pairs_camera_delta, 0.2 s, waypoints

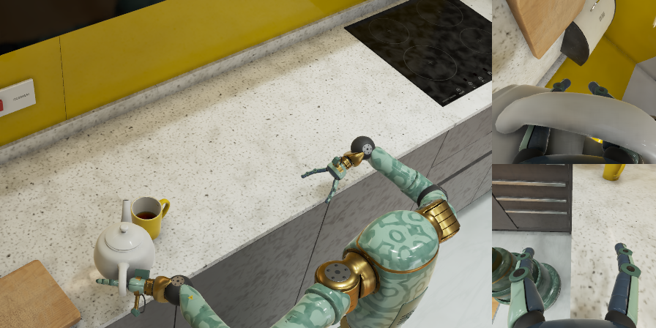R 191 65 1932, -76 64 -10, -62 -68 39, 83, tips 0 -50 96, 0 49 97. L -317 263 1576, -99 -8 14, -12 -22 -97, 19, tips 0 21 98, 0 -9 102. Camera 1508, 12 -67 -73

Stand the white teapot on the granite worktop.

R: position x=-1 y=+0 z=+1 rotation rx=+0.0 ry=-0.1 rz=+0.0 | L: position x=-32 y=-12 z=+22 rotation rx=+3.5 ry=-1.6 rz=-2.7 grip=+49 thumb thumb_x=+0 thumb_y=+14 thumb_z=-2 index index_x=+0 index_y=-34 index_z=-3
